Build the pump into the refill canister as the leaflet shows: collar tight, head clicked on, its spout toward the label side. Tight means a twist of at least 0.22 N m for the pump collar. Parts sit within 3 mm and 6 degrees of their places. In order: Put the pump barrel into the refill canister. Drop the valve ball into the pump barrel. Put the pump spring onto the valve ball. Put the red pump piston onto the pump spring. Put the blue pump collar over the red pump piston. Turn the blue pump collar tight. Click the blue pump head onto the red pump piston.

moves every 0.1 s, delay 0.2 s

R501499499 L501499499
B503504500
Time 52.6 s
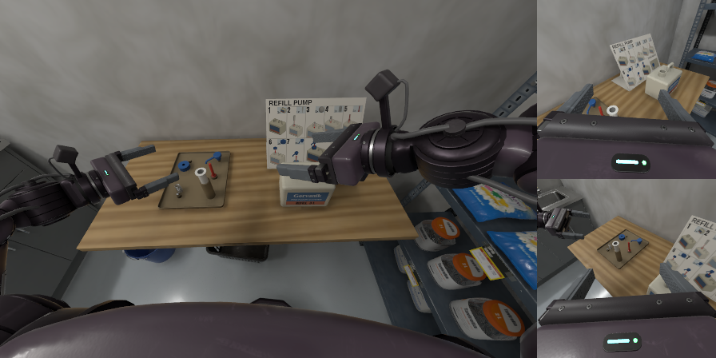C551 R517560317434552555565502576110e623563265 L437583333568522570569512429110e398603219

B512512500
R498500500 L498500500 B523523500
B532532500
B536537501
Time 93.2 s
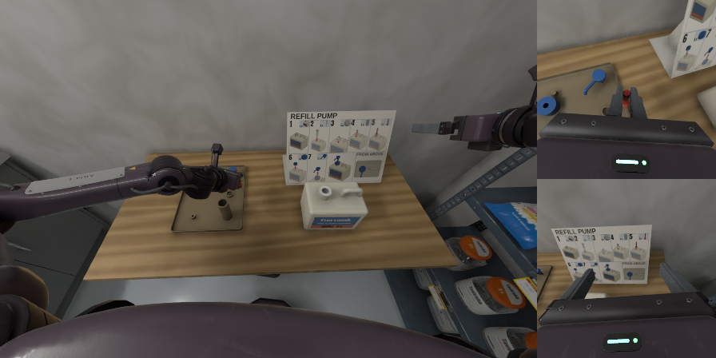C551 R607567346491557581599500511110e630533216 L477624358528566569593499463011e385559283

L547474487504510498500
L547474486504510498500
L547473486504509498500
L545474485503509498500e528495522
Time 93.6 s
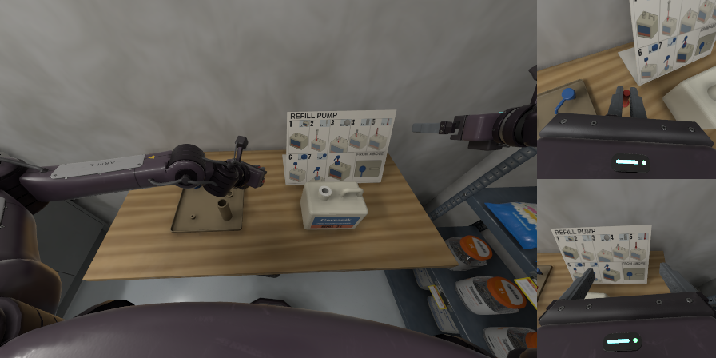C551 R607567346491557581599500511110e630533216 L499612353540561568586499450011e394558293

L544475484503509498500e528492521
L538477485503508498500
L528482488503506498500
L515489492502504499500
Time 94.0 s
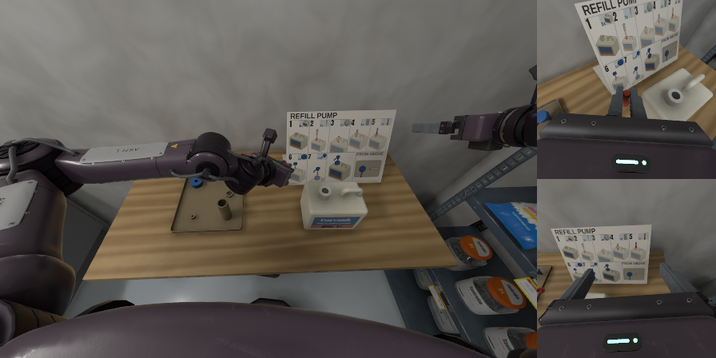C551 R607567346491557581599500511110e630533216 L519601346551557565578500438011e406556303

L505495496
hold
hold
hold
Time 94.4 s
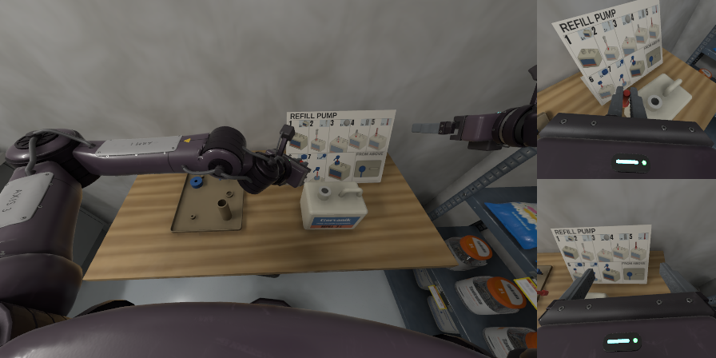C551 R607567346491557581599500511110e630533216 L528596343556554563574501433011e411555306

L511500493
L523501487499500500500
L534502483
L539503481499500501500
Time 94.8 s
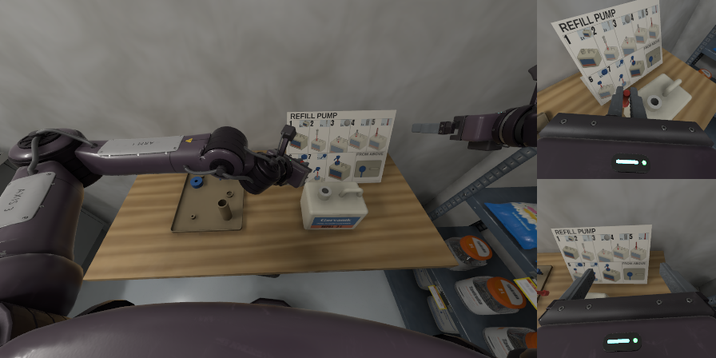C551 R607567346491557581599500511110e630533216 L530596342556554563574501433011e413556307

L531506484
L518509490
L506508494
L499505497
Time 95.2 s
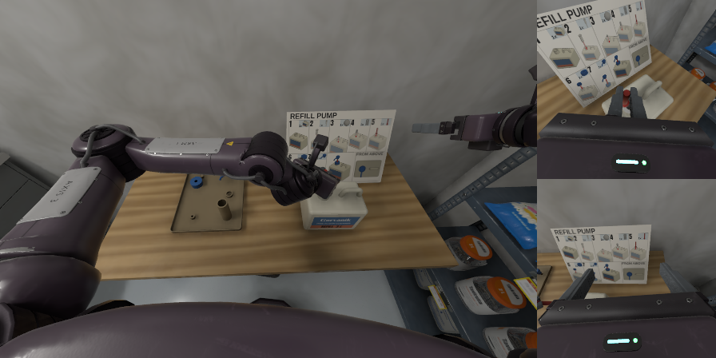C551 R607567346491557581599500511110e629533216 L545598335555556562574501433011e430558313

L497503497
L497502497499500500500
L500502499496500503500
L503503502493500507500
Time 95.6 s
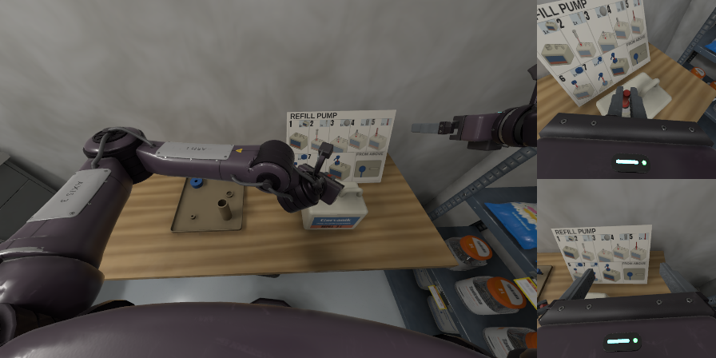C551 R606567346491557581599500511110e630533216 L547601334556555562574500433011e433559313

L504503506490500510500
L505504507490500510500
L502507503493499506500
L499510500
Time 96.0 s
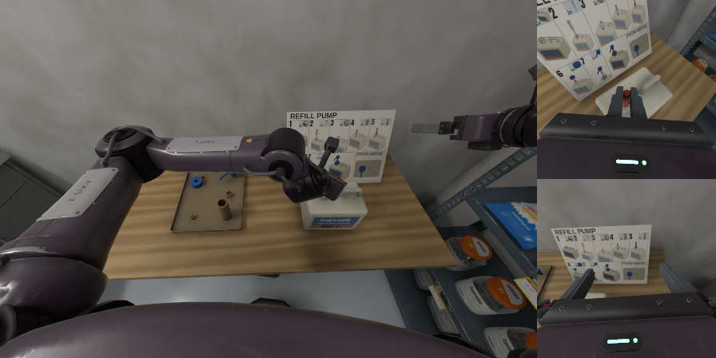C551 R607567346491557581599500511110e630533216 L548603335550566556574500433011e439559314

L498511499
L498510499
L499506498
hold
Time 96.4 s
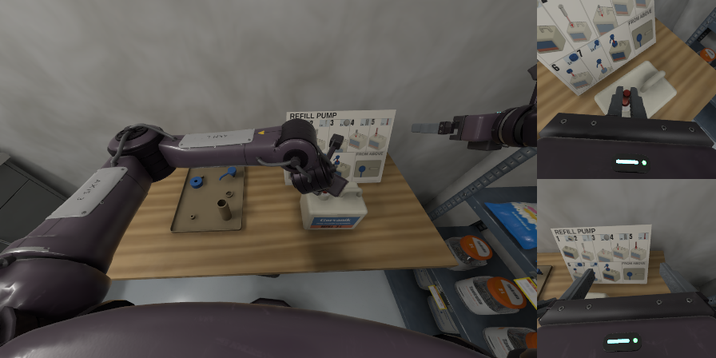C551 R606567346490557581599500511110e630533216 L549607336546572552575500434011e442559314

L499499499
hold
hold
hold
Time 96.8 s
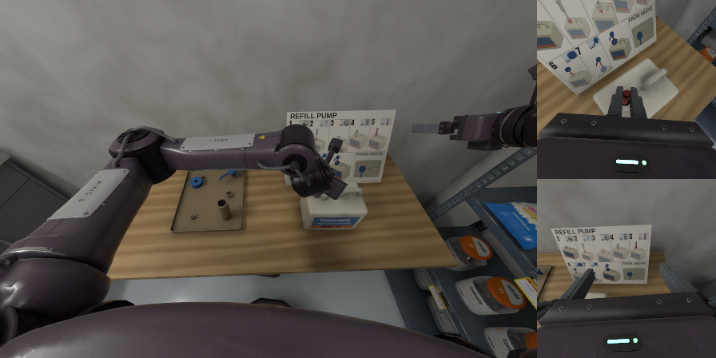C551 R607567346490557581599500511110e630533216 L549609336546572552575500434011e442560314

hold
L498498499
hold
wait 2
L498499499501500500540
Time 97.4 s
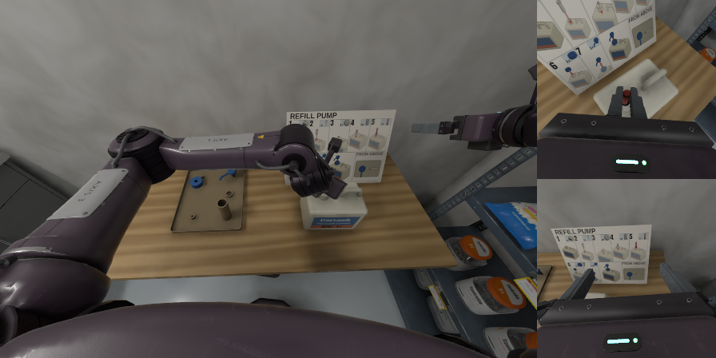C551 R607567346490557581599500511110e630533216 L549609336546572552575500433011e442560314

L499499499501500500540
L499500499500500500540
L498500499500500500540
L498499499500500500540
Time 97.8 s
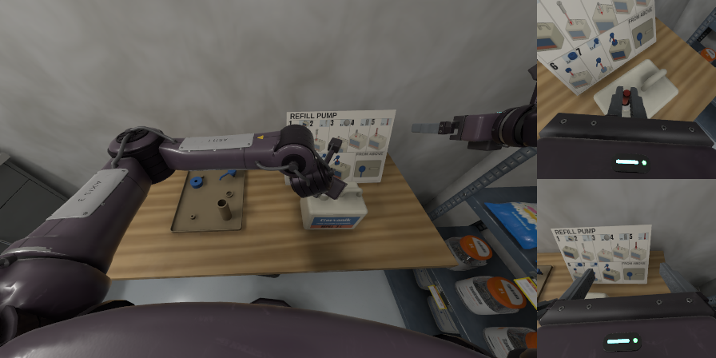C551 R607567346490557581599500511110e630533216 L549609336546572552575500433011e442560314

L499499499500500500540
L499499499500500500527
hold
hold
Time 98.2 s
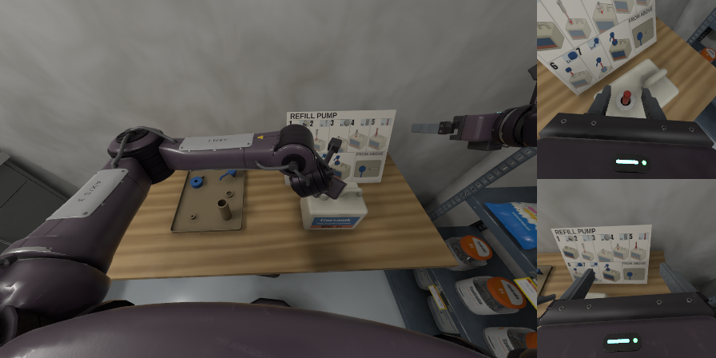C551 R607567346490557581599500511110e630533216 L549609336546572552575500433051e442560314

hold
L499493499
L499481499
L496470501499501501500
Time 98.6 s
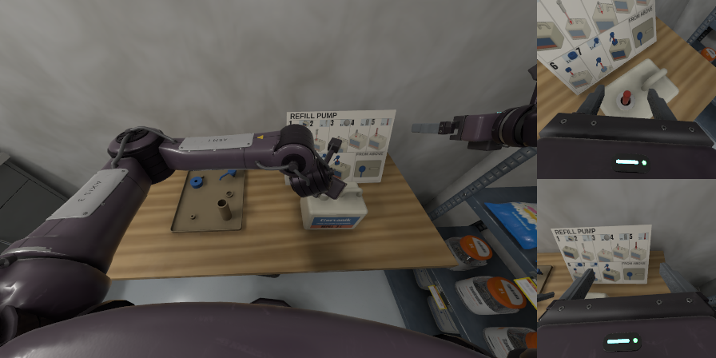C551 R607567346490557581599500511110e630533216 L548609336546572552575500433072e442560314

L489464505496501504500e501468503
L479472514494501506500e492458501
L468491524493501506500e480470499
L461507529494501506500e474490497
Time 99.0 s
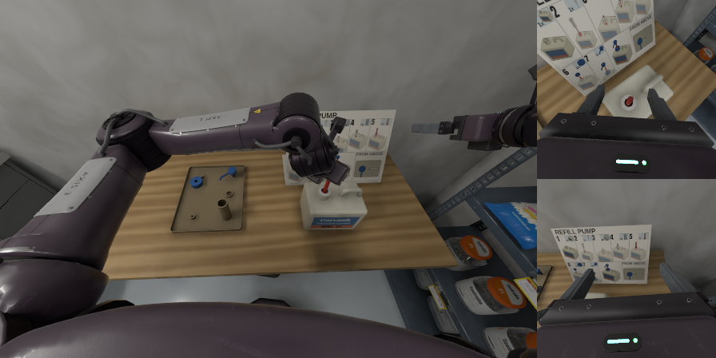C551 R607567346490557581599500511110e630533216 L546596338544575549574501432072e442552315

L459514530495501505500e474502496
L458518527495501505500
L458519525495501505500
L458518523495501505500
